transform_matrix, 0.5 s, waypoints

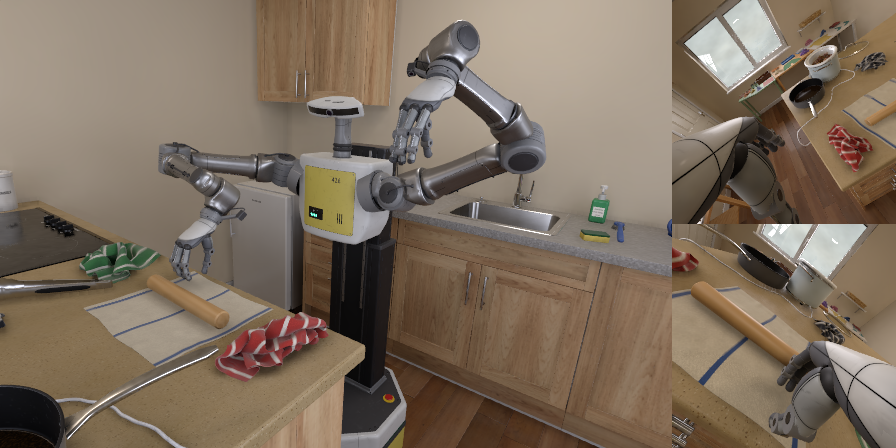R 578 -100 943, 3 0 -100, 100 0 3, 39, tips 14 23 134, 25 79 136, 6 79 135, -11 79 131. L 457 466 1319, -1 -2 -100, -100 -4 1, 104, tips 9 10 133, 25 -112 135, 6 -113 135, -11 -113 131. Base. Camera 1168 821 1400, -77 -57 -28, -61 79 4
right matrix: -0.002 0.999 0.033 0.578 1.000 0.002 0.001 -0.100 0.001 0.033 -0.999 0.943; gripper: 0.039; thumb: 0.014 0.023 0.134; index: 0.025 0.079 0.136; middle: 0.006 0.079 0.135; ring: -0.011 0.079 0.131
left matrix: 0.036 -0.999 -0.007 0.457 -0.999 -0.036 -0.024 0.466 0.023 0.008 -1.000 1.319; gripper: 0.104; thumb: 0.009 0.010 0.133; index: 0.025 -0.112 0.135; middle: 0.006 -0.113 0.135; ring: -0.011 -0.113 0.131
base: 0.000 0.000 0.000

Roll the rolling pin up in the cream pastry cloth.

right matrix: -0.002 0.999 0.033 0.578 1.000 0.002 0.000 -0.100 0.000 0.033 -0.999 0.943; index: 0.025 0.078 0.135; middle: 0.006 0.079 0.136
left matrix: 0.191 -0.981 -0.035 0.490 -0.976 -0.186 -0.114 0.477 0.106 0.056 -0.993 1.244
